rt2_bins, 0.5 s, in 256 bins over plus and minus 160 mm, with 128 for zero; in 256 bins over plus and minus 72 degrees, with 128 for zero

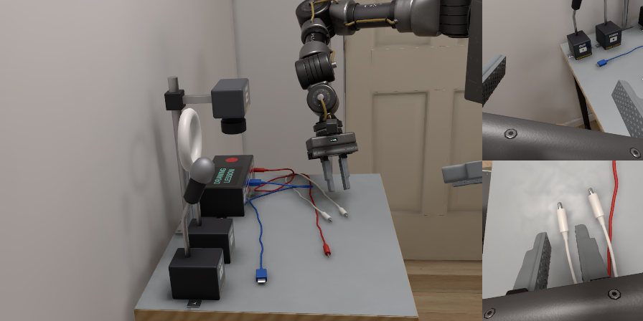R 408 -265 64, 9 46 -88, 98 -18 0, 27. L 523 219 282, 71 -66 -25, -69 -59 -42, 110. Camera 1039 743 578, -34 -88 -35, -92 38 -7

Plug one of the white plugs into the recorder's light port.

0 128 128 127 128 128 129 193 128 128 128 128 128 128 0
